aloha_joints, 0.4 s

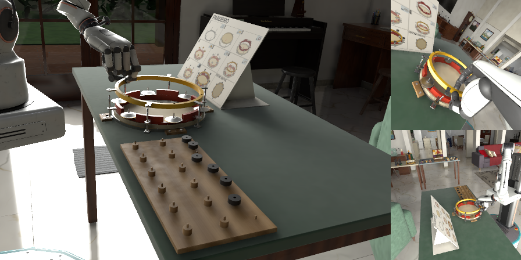R joints -41 22 123 -72 82 123, 469 113 76, 8 -21 -97, 27 -93 23, 0, tips 26 53 154, 27 78 157, 9 64 88, -14 61 79, -31 60 72. Torso joints 489. Base. Camera -146 -936 426, 61 69 -38, 76 -64 6
[-0.712, 0.381, 2.147, -1.265, 1.438, 2.155, 0.00, 0.026, 0.053, 0.154, 0.027, 0.078, 0.157, 0.009, 0.064, 0.088, -0.014, 0.061, 0.079, -0.031, 0.060, 0.072, 0.489, 0.000, 0.000, 0.000]

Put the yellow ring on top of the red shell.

[-0.710, 0.385, 2.149, -1.270, 1.437, 2.160, 0.00, 0.027, 0.068, 0.148, 0.030, 0.059, 0.144, 0.009, 0.063, 0.089, -0.014, 0.062, 0.079, -0.031, 0.060, 0.072, 0.489, 0.000, 0.000, 0.000]
